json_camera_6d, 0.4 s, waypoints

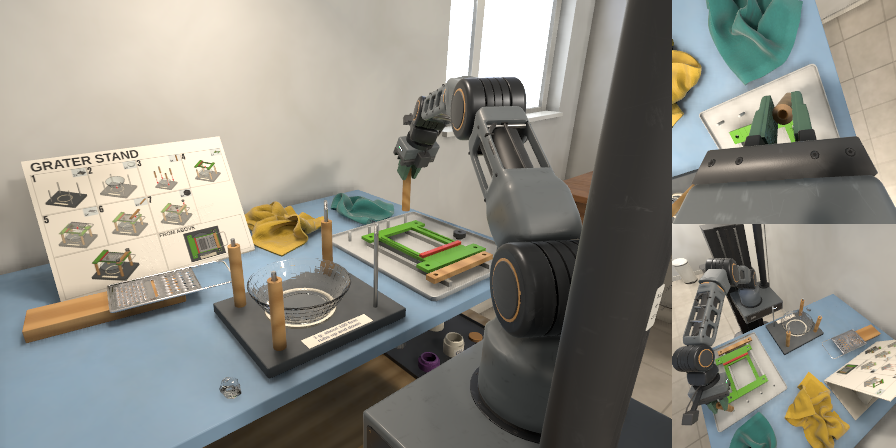R 191 -140 1171, -17 64 75, 93 -15 34, 20. Base. Camera 1305, -2 -93 -36
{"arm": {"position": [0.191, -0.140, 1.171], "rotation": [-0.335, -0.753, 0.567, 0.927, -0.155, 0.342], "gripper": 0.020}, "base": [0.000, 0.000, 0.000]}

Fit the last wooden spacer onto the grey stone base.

{"arm": {"position": [0.174, -0.169, 1.096], "rotation": [-0.485, -0.695, 0.531, 0.848, -0.225, 0.480], "gripper": 0.000}, "base": [0.000, 0.000, 0.000]}
